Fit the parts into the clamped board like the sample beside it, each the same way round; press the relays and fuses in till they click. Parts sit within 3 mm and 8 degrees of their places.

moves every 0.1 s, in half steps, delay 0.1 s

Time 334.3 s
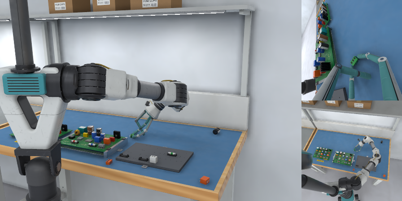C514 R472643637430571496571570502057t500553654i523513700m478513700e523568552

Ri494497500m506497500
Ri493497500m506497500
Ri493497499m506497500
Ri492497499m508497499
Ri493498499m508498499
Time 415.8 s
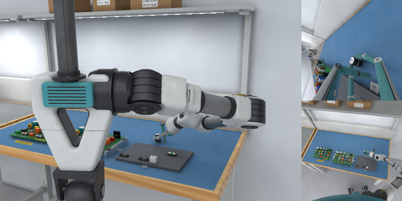C514 R508637615453553571529585456050t500553654i519508702m481508702e581571489

R506496485
R507496483
R504496483501500498500
R500496486499500497500
R497494491488500492500
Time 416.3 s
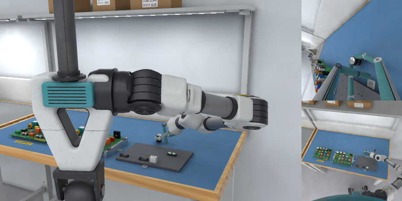C514 R509637613453553571529585456050t500553654i519507701m481507702e583570487

R494492498479500485500e498452538
R491490506469500478500e491452552
R493490507464500475500e482458561
R494490508462502474500e476462566
R494492508462502474500
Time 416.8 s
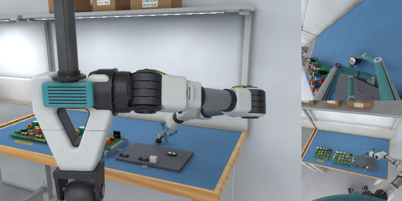C514 R509637612459567562537574445050t500553654i519507702m481507702e582562494

R493492510462500474500
R493492510462500474500
R492494509461500475500
R490494508463502477500
R490496508464500475500
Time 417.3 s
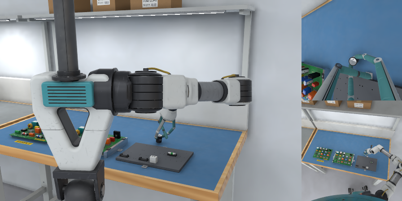C514 R509637613473587541548549427050t500553654i519508702m481507702e574556509

R490496510464500475500
R490496510462500474500
R490498510462500474500
R489498509464500475500
R490500508465500476500
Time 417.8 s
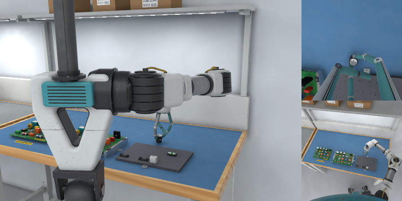C514 R509638614489598515554519418050t500553654i519508702m481507702e560551526

R492498504475500483500
hold
R498490499496500495500
R499480497
R498464499
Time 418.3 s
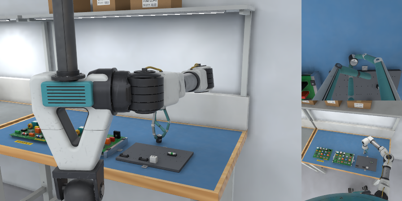C514 R508638614500600499555499417050t500553654i519508702m481507702e547550536

R497454498
R497460498
hold
hold
hold
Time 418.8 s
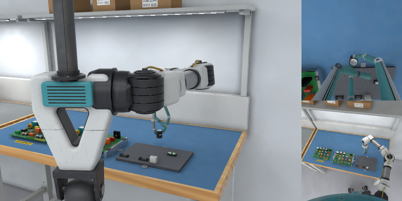C514 R508631614501600499555499417050t500553654i519509702m481508702e548546535

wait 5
R499498497
hold
hold
R478484500500484500500
R456470501500466500500
R426462502499446502500
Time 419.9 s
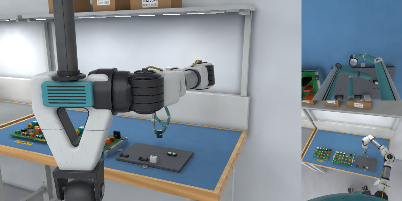C514 R508631614501600499557499418050t500553654i519509702m481508702e548546536

R407466504499432502500
R400472504499424502500
R396474503499420502500
R396476503499418502500
R397476501499418502500
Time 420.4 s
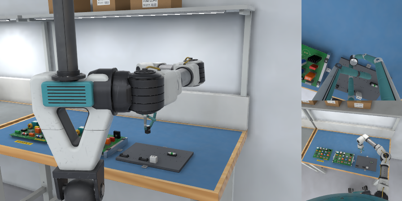C514 R491625615500600499588499453050t500553654i519509702m481508702e538544541

R397476501501418503500
R397476501501418503500
R398476503501418503500
R398476503501418503500
R401476502501418503500
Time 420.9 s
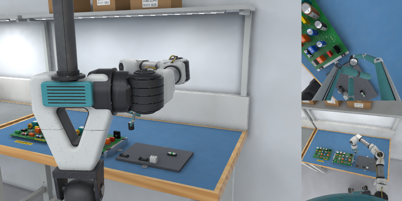C514 R469620616500600498599500511050t500553654i519509702m481508702e524543547

R401476502501418503500
R403486503501418503500
R406500503501420503500
R421528501501432503500
R440550502502448501500
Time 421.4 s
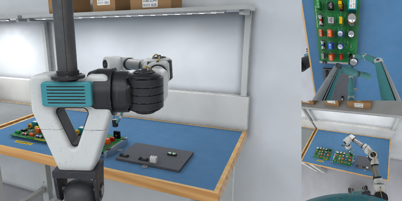C514 R449617617499600497576502565050t500553654i519509702m481508702e507542550

R463560501502468501500
R481554499502484501500
R492536497
hold
hold
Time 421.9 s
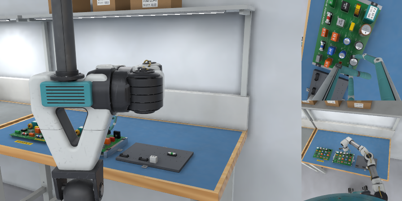C514 R441628617499600497558503582050t500553654i519509702m481508702e499548551

hold
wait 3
R497500498
R498502499497500501500
R498504499
R498504499
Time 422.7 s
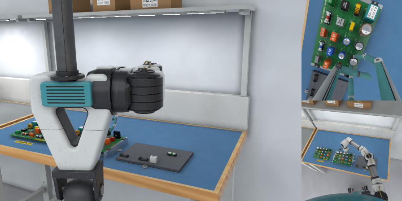C514 R441629618498600497558503582050t500553654i519509702m481508702e499549551

R498504496498498499500
R499504497
hold
R499504497
hold
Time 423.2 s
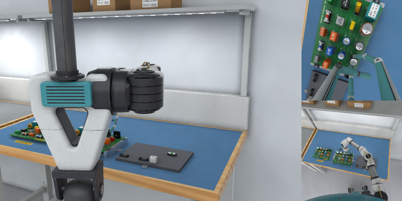C514 R441630618498600496557504582050t500553654i519509702m481508702e498550551

hold
hold
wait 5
R497498498
R497500498
R497502498
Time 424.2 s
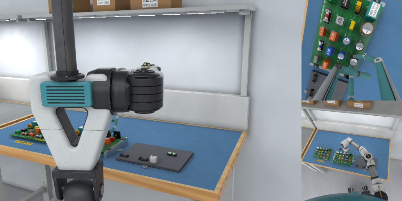C514 R441631618498600496557504582050t500553654i519509702m481508702e498550551

R499504497
hold
R499500497
hold
hold
hold
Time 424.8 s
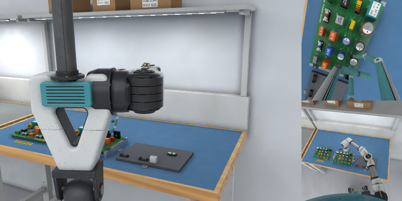C514 R441632618499600496557504582050t500553654i519509702m481508702e498550551

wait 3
Ri507504500m493504500
Ri508505500m492505500
Ri508505500m492504500
Ri502502499m497502499
Ri498499499m499502499
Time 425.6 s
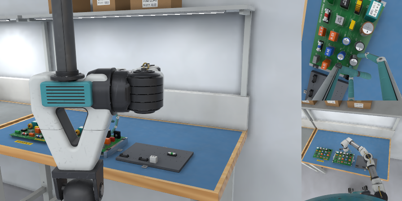C514 R441632618499600496557504582061t500553654i527513702m475511702e498550551

Ri497498500m501501500
Ri497498500m503500500
Rm503498501
hold
Ri500501500m500500499
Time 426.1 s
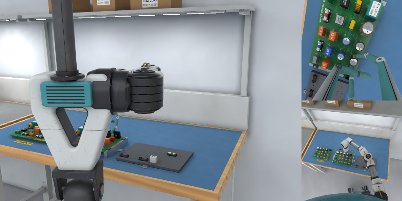C514 R441632618499600496557504582056t500553654i523511701m478511701e498550551

R497498498i500501499m499502498
Ri500502499
Ri500501499
hold
R499488497
R499472497
R499450497
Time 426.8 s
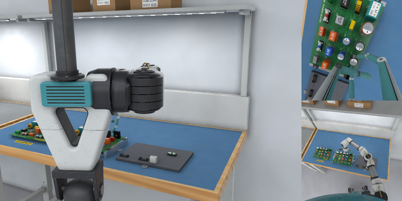C514 R441631618499600496557504582057t500553654i523513700m477513700e498550551

R498434496
R497438498
R497458498
hold
hold
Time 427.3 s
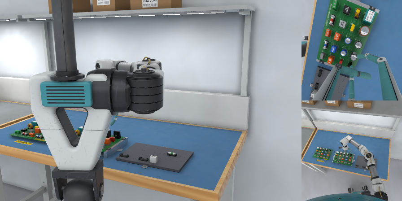C514 R441621618499600496557504582057t500553654i523513700m477513700e498545551

hold
R487474484503502499500t500473526i492495500m508496500
R477450470t500429545i497498500m503498500
R468428458504500498500t500436536i503502500m497502500
R468424456504500498500t500451516i511507500m489507500
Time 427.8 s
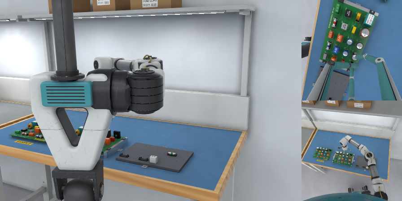C514 R439616615499600497558503582017t500503693i519510700m482510700e500543551

R470432462505500496500t500469503i514508500m486508500e505458496
R476446468504500498500t500474502i515509500m485509500e502460497
R483464479t500478500i515509499m485509499e499478497
Rt500482500i515509500m485509500e499488497
Rt500483500i515509500m485509500
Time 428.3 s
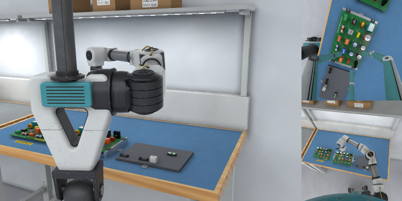C514 R434604609500600500557500582081t500452700i541524700m460524699e502534550

Rt500483500i515509500m485509500
Rt500484500i515509500m485509500
Rt500484500i515508500m485508500
Rt500484500i515508500m485508500
Rt500483500i515508500m485508500
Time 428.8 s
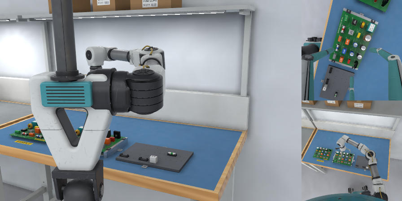C514 R434604609500600500557500582138t500424700i565538700m435538700e502534550

Rt500483499i515509499m485509499
Rt500488500i511506500m489506500
Rt500494500i505503500
Rm499501500
hold
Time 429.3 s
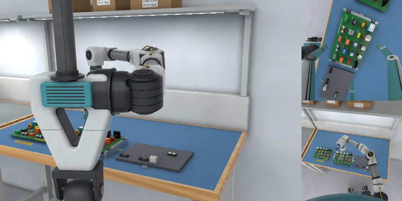C514 R434604609500600500557500582175t500404700i584548700m416548700e502534550

hold
hold
hold
hold
hold
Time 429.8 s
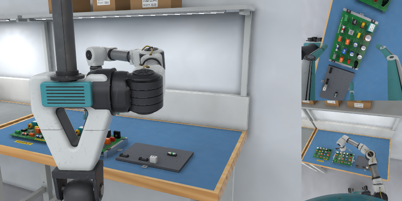C514 R434604609500600500557500582175t500404700i583548700m417548699e502534550

done
